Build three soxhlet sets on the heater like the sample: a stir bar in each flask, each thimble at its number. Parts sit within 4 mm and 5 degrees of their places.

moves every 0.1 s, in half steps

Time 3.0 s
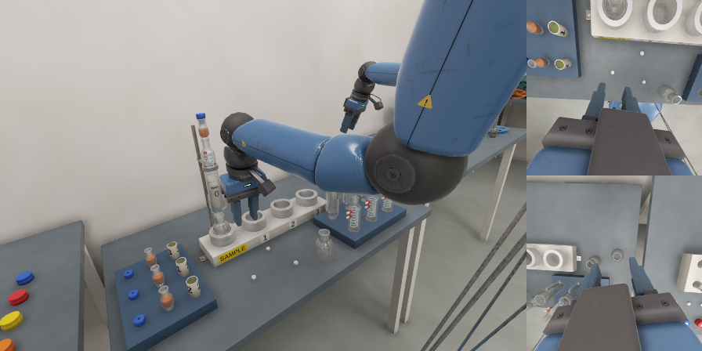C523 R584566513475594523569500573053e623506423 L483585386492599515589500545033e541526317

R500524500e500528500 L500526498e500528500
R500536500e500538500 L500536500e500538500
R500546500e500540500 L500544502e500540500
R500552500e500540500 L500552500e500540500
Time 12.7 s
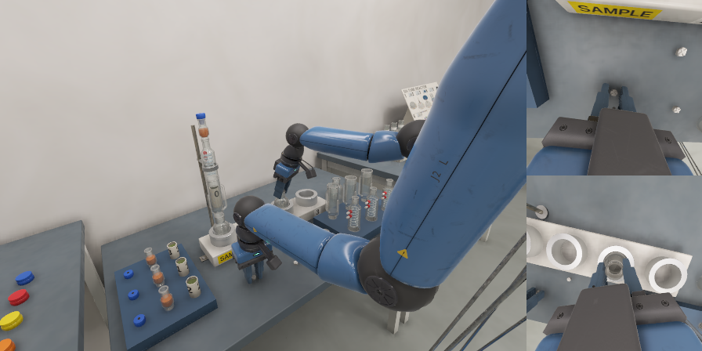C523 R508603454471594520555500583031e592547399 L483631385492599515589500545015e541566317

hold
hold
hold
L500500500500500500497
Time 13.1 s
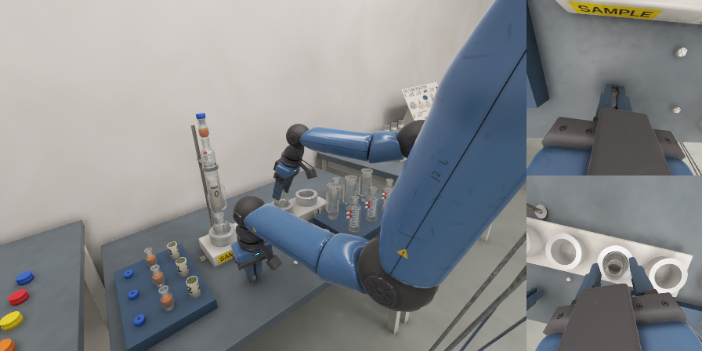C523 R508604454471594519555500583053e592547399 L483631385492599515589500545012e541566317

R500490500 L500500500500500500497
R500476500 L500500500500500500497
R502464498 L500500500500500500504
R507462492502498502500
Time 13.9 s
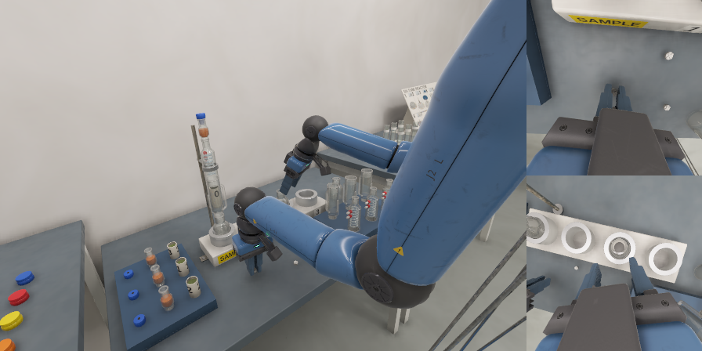C523 R516594443461589525555500584053e603557390 L484626389492599515589500545012e541566318

R555496426515500521500 L525454568
R557498426514500523500 L528454580
R557498426514500523500 L532456584
R555496426514500523500 L532456586
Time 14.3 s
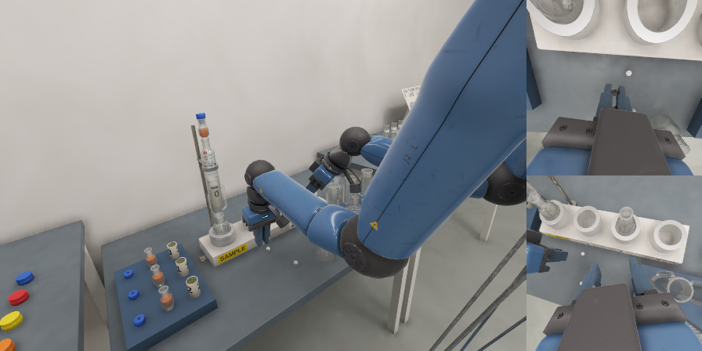C523 R528593427447578535555500584053e626567374 L491616407492599515589500545012e538563328

R553496430515500521500 L532454586
R549496435513500519500 L532454584
R538498449509500515500 L532456584
R526498466505500510500 L530456586
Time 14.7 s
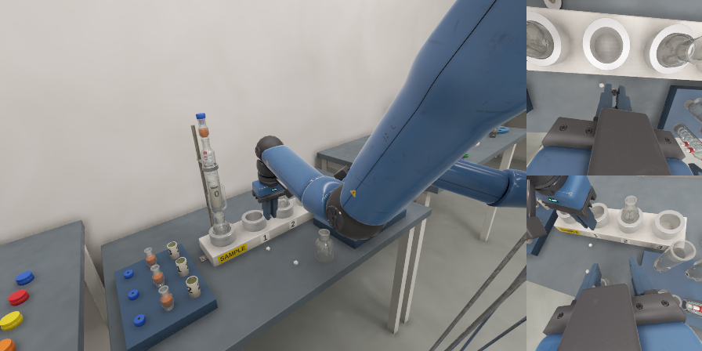C523 R538592414438567541555499584053e647568365 L498606426492599515589500545012e536557343

R516500477503500508500 L530456586
R509500487 L530456584
R505500492502500502500 L530458580
R502500496 L529462574
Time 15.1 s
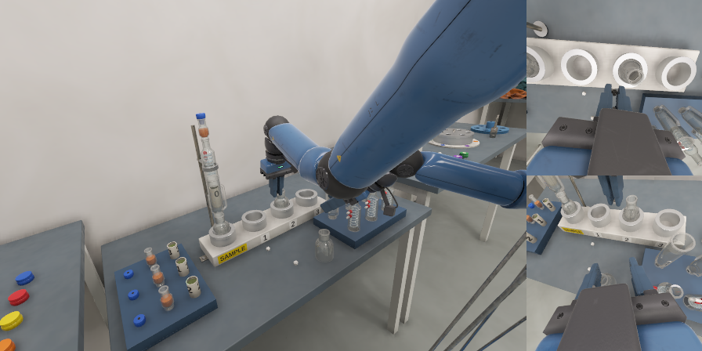C523 R540592411436564542555500583053e653568363 L505596445492599515589500545012e535546359

L522472560
L515484543
L510496527
L505504514
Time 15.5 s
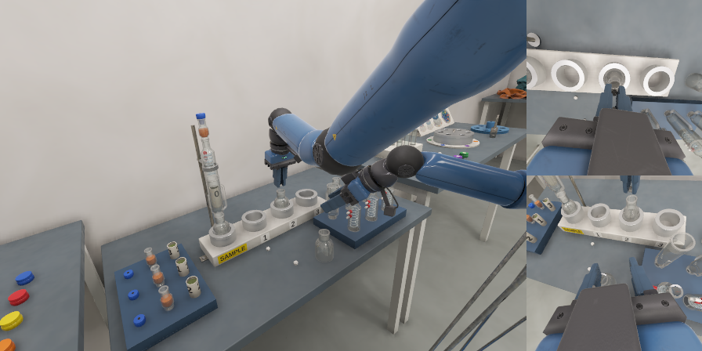C523 R540592411436564542555500584053e653568363 L508594453492599515589500545012e535538367

L502506504
hold
L500500500
hold
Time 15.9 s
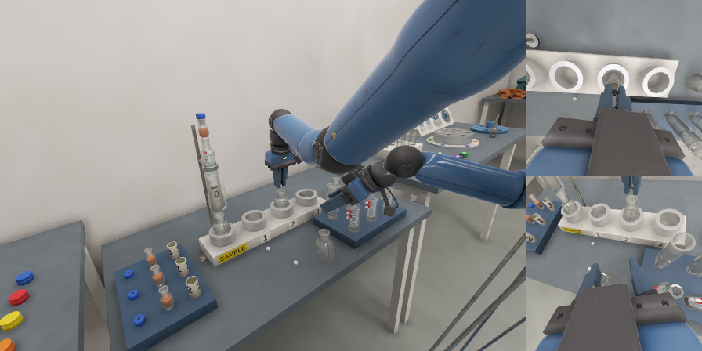C523 R540592411436564542555500584053e653568363 L508594454492599515589500545012e535537368

hold
hold
L500508498
L500518498
L500520500
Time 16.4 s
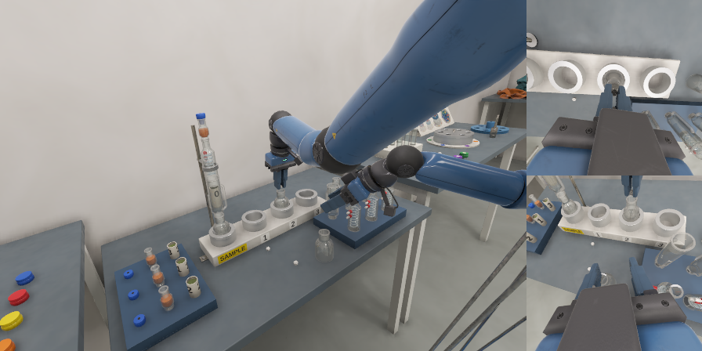C523 R540592411436564542555500584053e653568363 L508597453492599515589500545012e535537368

L500516500
L502512500
L502508500
L500504500
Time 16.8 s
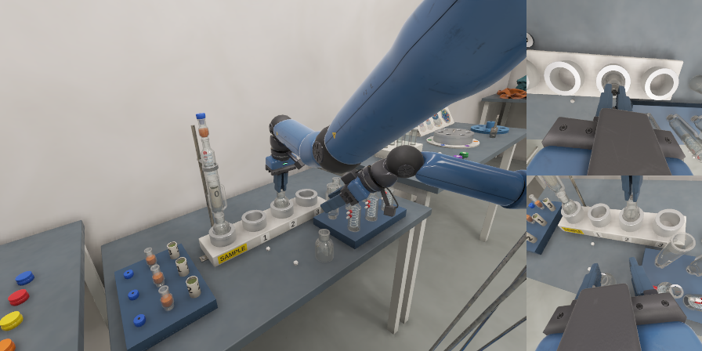C523 R540592411436564542555500584053e653568363 L508599454492599515589500545012e535537368

L500504500500500500510
L500504500500500500504
hold
hold
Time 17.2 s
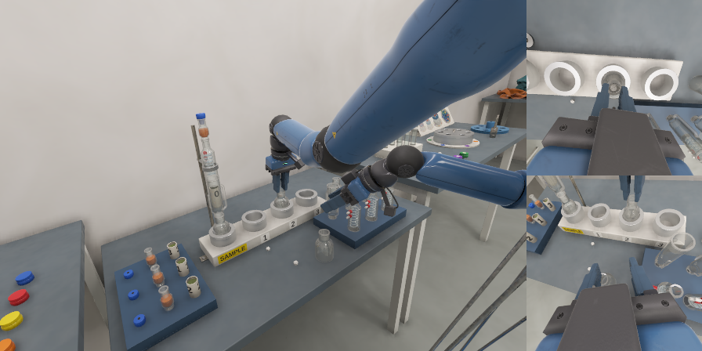C523 R540592411436564542555500584053e653568363 L508599454492598516589500545017e535537368

hold
hold
L500504498
L500498498
L500494498500500500537
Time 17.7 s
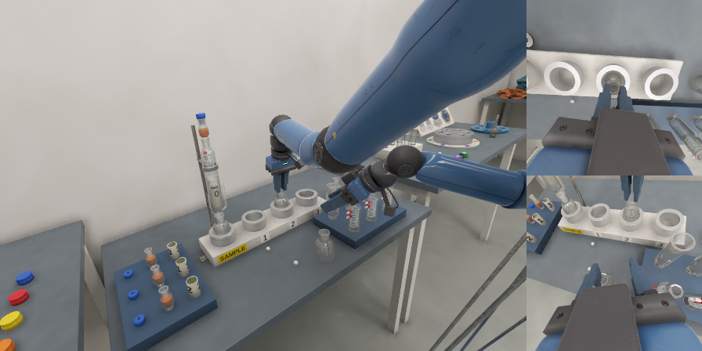C523 R540592411436564542555500584053e653568363 L509599454492598515589500545016e536537368

L500494500
L500496500
hold
hold
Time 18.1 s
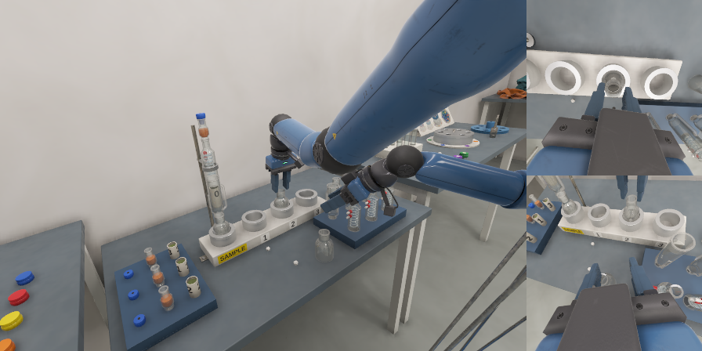C523 R540592411436564542555500584053e653568363 L508598454492598515589500545042e536538368

hold
hold
hold
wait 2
L496488494
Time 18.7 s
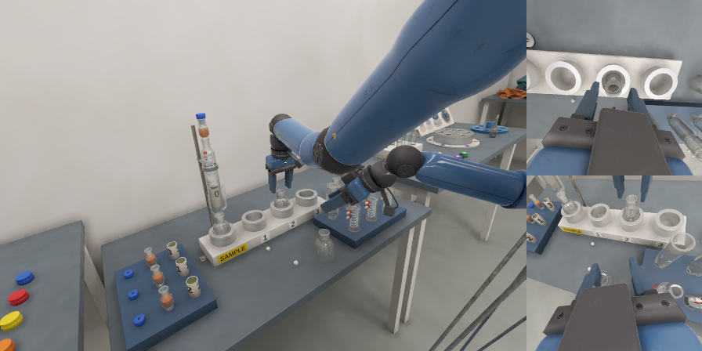C523 R540592411436564542555500584053e653568363 L508598454492598516589500545053e536537368

R498500498500500500480 L491480485
R492506495496498496500 L478486464
R485512491493494489500 L466498443
R471526484489490481500 L455506427
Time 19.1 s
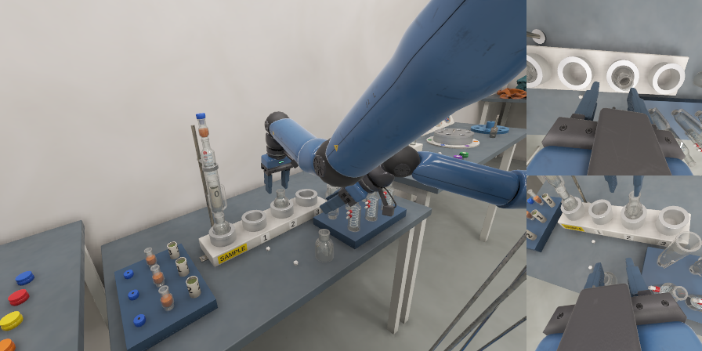C523 R538594410437568539553500585034e650568364 L504595446492598516589500545053e534543361

R462538477488486477500 L450512416
R458544475486484473500 L448514414
R456548475484484471500 L448514414
R456546477486484471500 L448514414
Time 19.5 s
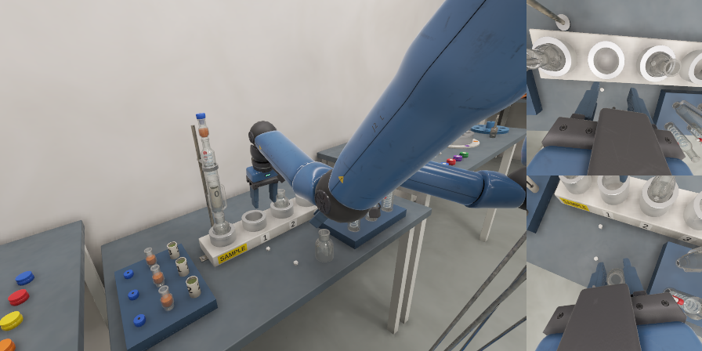C523 R530602406447581527545500590033e635568369 L494598430492598516589500545053e532553347

R458546477488484469500 L448514414
R460546475488484469500 L450512414
R460546475488484469500 L448514414
R463542477490484471500 L448514414
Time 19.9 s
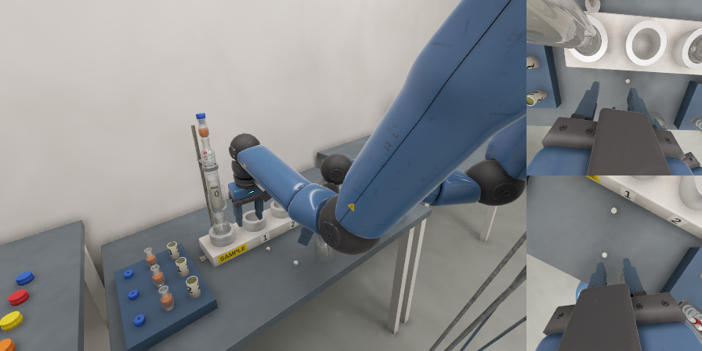C523 R521613400465593513533499594033e616565373 L482601411492598516589500545053e531559335

R467538480492486475500 L450512416
R475534486493490481500 L455512425
R485528491497494488500 L459510433
R492520495498496494500 L469506450
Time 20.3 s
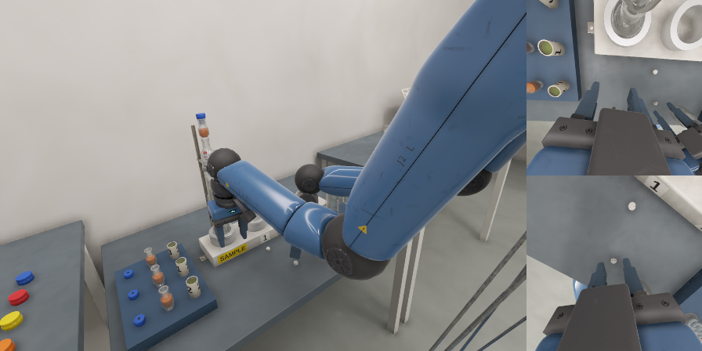C523 R514622396482598505524500597033e602559376 L470604391492598516589500545053e530562326

R498514498 L480504465
R500506500500500500500 L489502479
L493502489
L496500496
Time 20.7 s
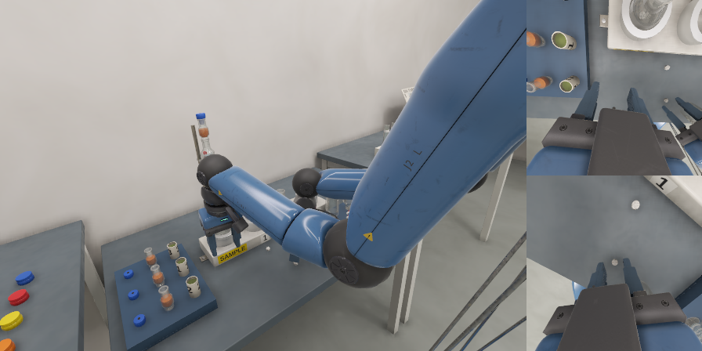C523 R513624396483598504523500597033e601559376 L467605386492598516589500545053e530562324

hold
hold
hold
R500512502
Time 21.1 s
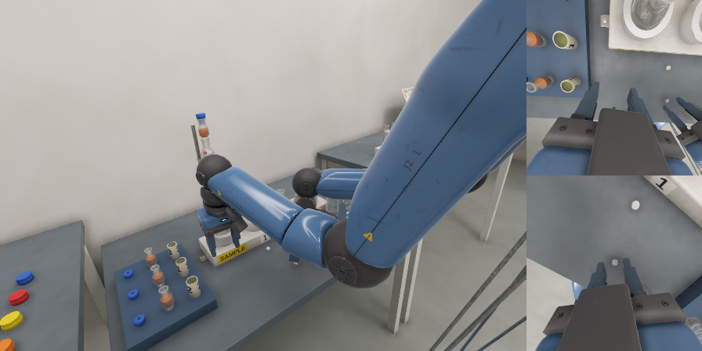C523 R513624396483598504523500597033e601559376 L467605385492598516589500545053e530562324

R500526502
R500528500
R500524500
R500516500
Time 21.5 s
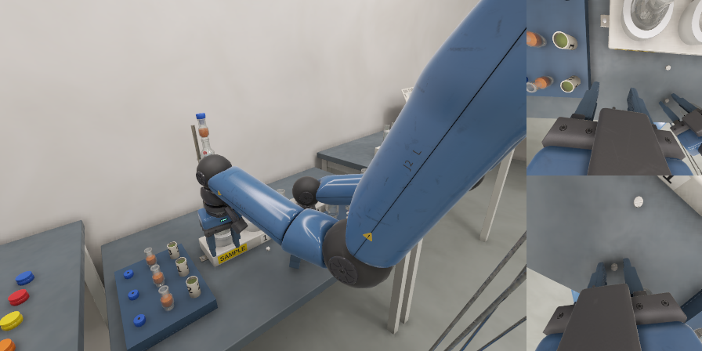C523 R513630396483598504523500597033e600558376 L467605385492598515589500545053e530562324

R500510500
R500504500
hold
R500498500500500500476
hold
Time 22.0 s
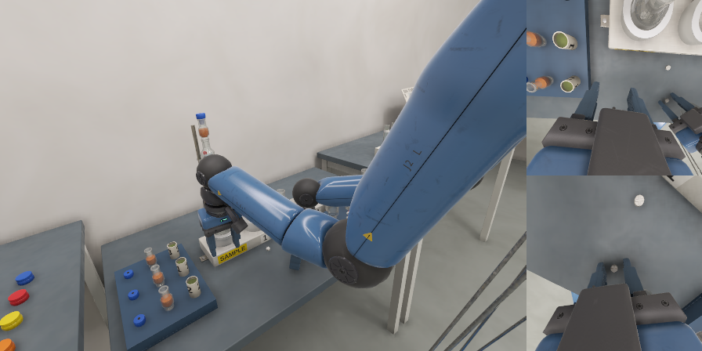C523 R513631396483598504523500597033e600558376 L467605385492598516589500545053e530562324

hold
hold
hold
hold
R502498500
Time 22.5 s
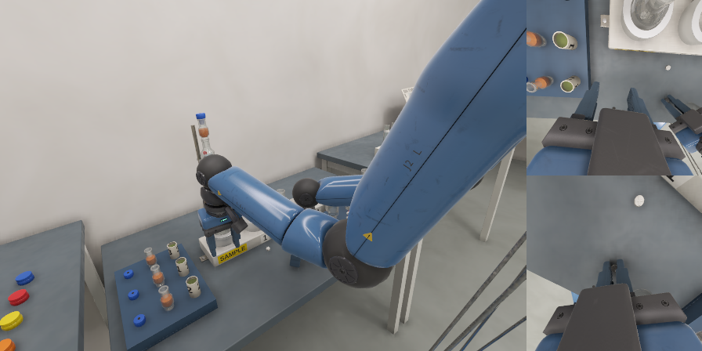C523 R513631396483598504523500597012e600558376 L467605385492598516589500545053e530562324

R504486506500500500497
R507472515498500500497
R517464541498500500497
R527464568500500498497
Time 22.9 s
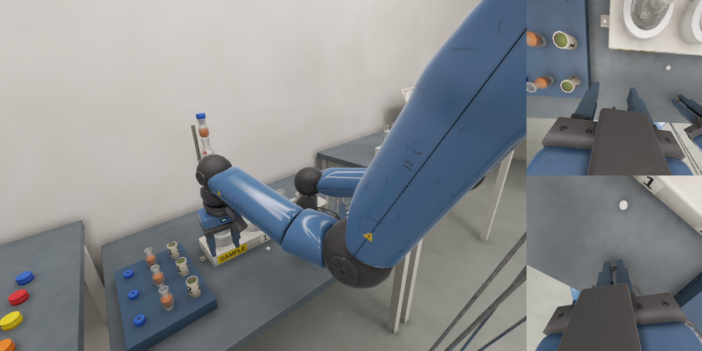C523 R516625403483598504523500597012e602559378 L467605385492598516589500545053e530562324

R534464585500502498497
R540466593500502500497
R541468595500500500497
R541468595502500500497
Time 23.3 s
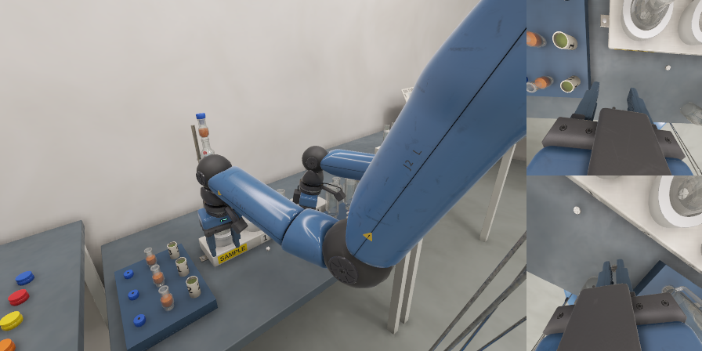C523 R525617424483599503523501597012e605559384 L467605385492598516589500545053e530562324

R541468595502500498497
R541468595500500498497
R543468595500500500497
R548472594500500500497
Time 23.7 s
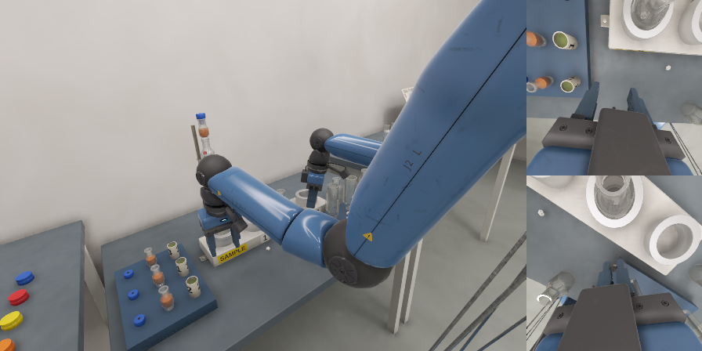C523 R534610445483599503523500597012e607558392 L467605385492598516589500545053e530562324

R552474594500502500497
R556478590502500498497
R560480588502500498497
R562482587500500500497
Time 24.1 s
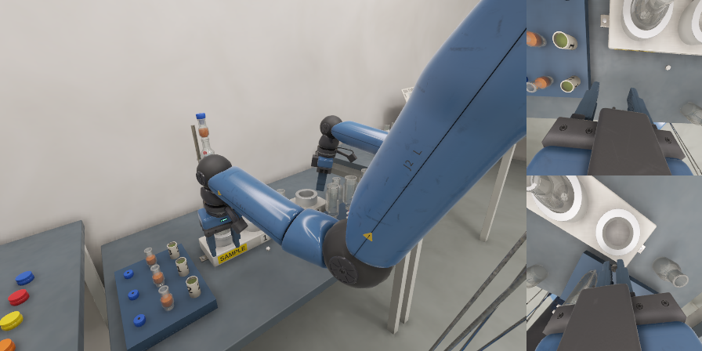C523 R547606465484599504523500597012e609555402 L467605385492598516589500545053e530562324

R564484585500500500497
R566484583500500500497
R565486579502500500497
R559492570502500500497
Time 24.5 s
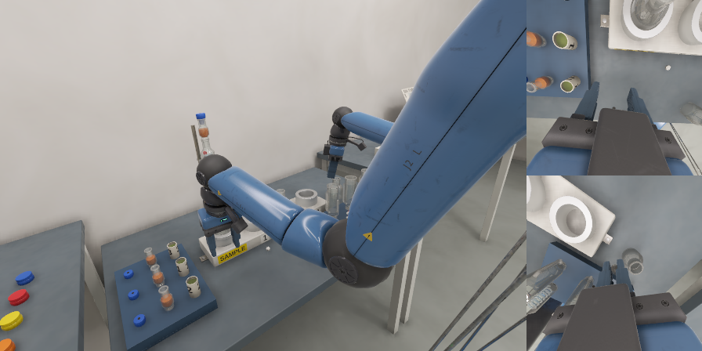C523 R560603482483599504523500597012e612551412 L467605385492598516589500545053e530562324

R544498553500500500497
R530504536500500500497
R517508519502500500497
R507508509502500500497
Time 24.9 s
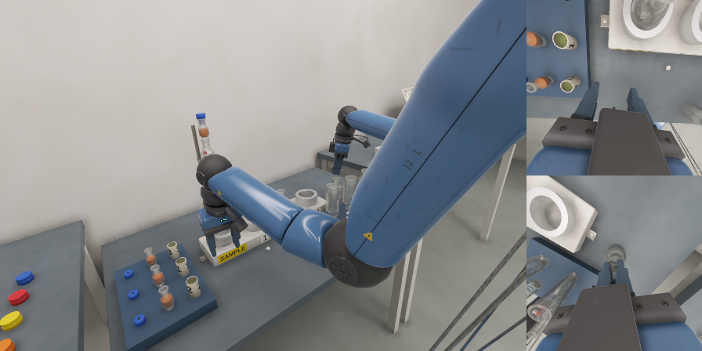C523 R567604491483598504523500597012e615548417 L467605385492598515589500545053e530562324

R502504502500500500497
R500500500500500500497
R500500500500500500497
R500500500500500500497
R500500500500500500497
R500500498500500500497
R500500498500500500497
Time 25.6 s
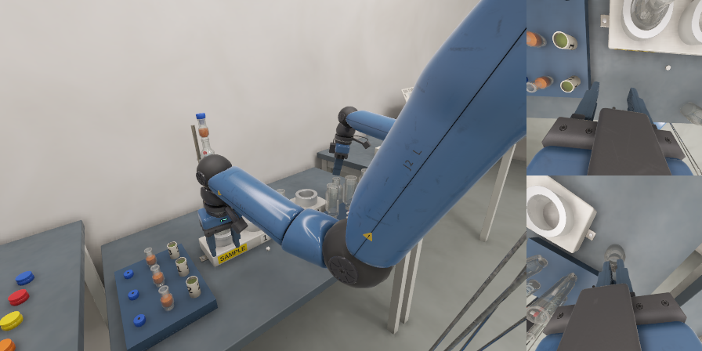C523 R568604491483598504523500597012e615548418 L467605385492598515589500545053e530562324

R500508498500500500497
R500516498500500498497
R500520498500500498497
R500516500500500500497
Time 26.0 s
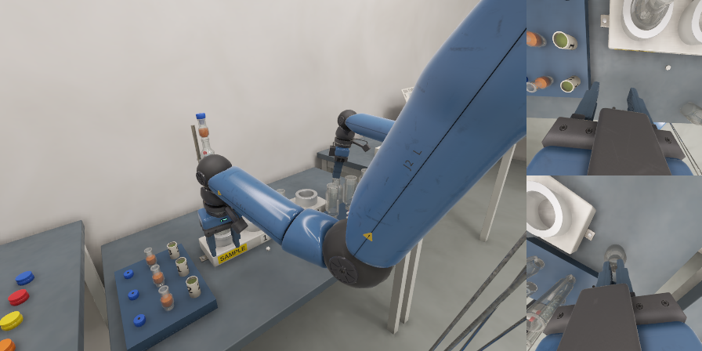C523 R568608490484599504523500597012e614548417 L467605385492598516589500545053e530562324

R500512500500500502497
R500506502502500502497
R502504500500500500497
R502504500500500498510
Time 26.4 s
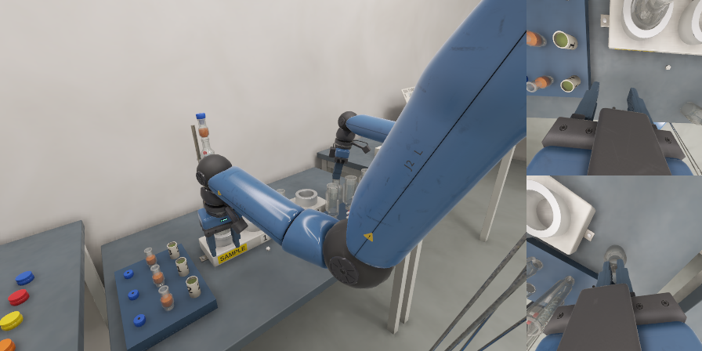C523 R568609491483598504523500597012e615548418 L467604385492598516589500545053e530562324

R500504500500500500504
hold
hold
hold
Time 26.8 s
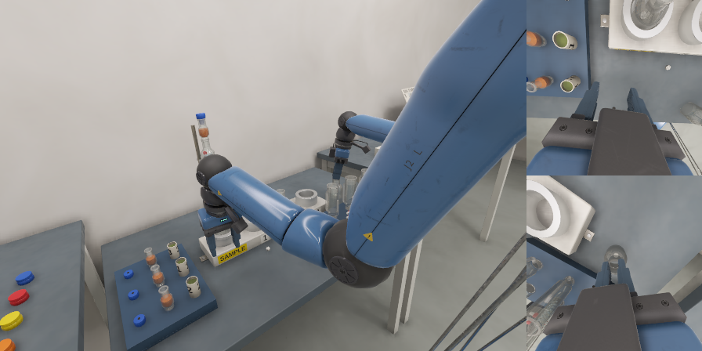C523 R568609491483598504523500597016e615548418 L467605385492598516589500545053e530562324

L500500500
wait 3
R502498498
R502494498500500500537
R500494500
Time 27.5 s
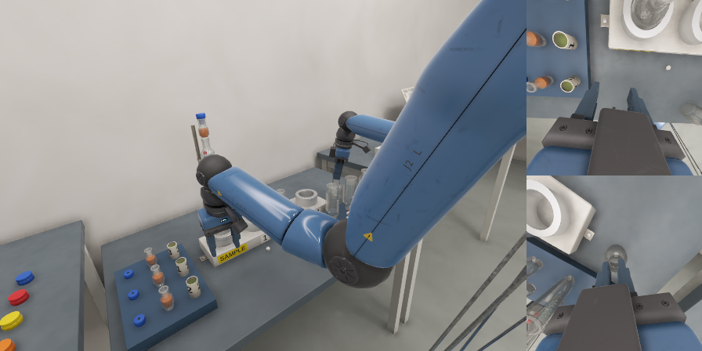C523 R568608491483598504523500597016e615548417 L467605385492598515589500545053e530562324

hold
hold
R500498500
hold
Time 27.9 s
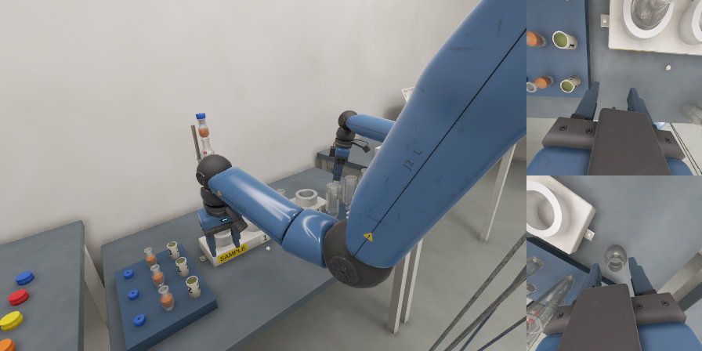C523 R568608491483598504523500597051e615548417 L467605385492598516589500545053e530562324

hold
hold
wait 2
R500510500
R500520498
